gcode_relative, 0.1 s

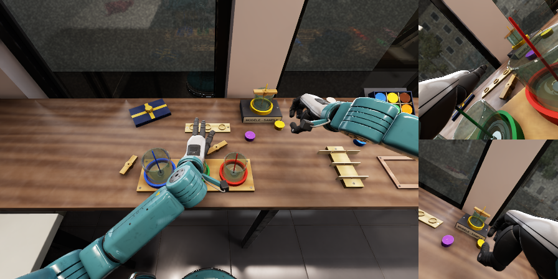R 527 -242 987, 25 21 -95, 97 -11 23, 9, tips 18 30 107, 18 63 108, 6 44 74. L 490 31 880, 43 -1 -90, -90 1 -43, 30, tips 56 -104 74, 27 -143 97, 4 -154 102. Base. Head 0 51. Camera 132 0 1392, 63 0 -78, 0 -100 0

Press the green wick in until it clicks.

T2 G91 G1 X-0.6 Y-6.1 Z12.9 A0.0 B0.0 C0.0 S29.9
